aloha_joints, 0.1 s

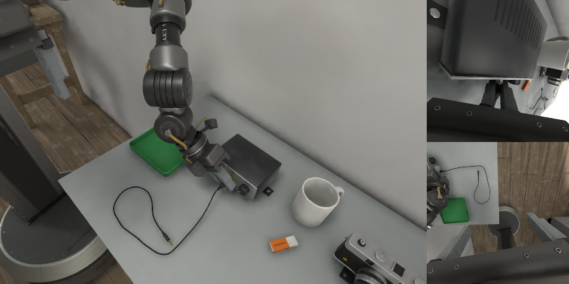R joints 147 -6 -140 86 -33 59 -172, 526 -41 347, 0 0 -100, 0 -100 0, 110. L joints 94 19 -123 83 -47 -33 56, 717 213 33, 66 12 -74, 75 -15 64, 10. Torso joints 682. Camera 854 -118 565, -34 59 -73, 84 54 5
[1.644, 0.336, -2.150, 1.447, -0.814, -0.573, 0.973, 0.10, 2.560, -0.112, -2.451, 1.503, -0.579, 1.038, -3.007, 1.00, 0.682]

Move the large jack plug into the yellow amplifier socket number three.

[1.658, 0.341, -2.175, 1.445, -0.801, -0.563, 0.974, 0.00, 2.561, -0.118, -2.452, 1.491, -0.581, 1.049, -3.010, 1.00, 0.680]
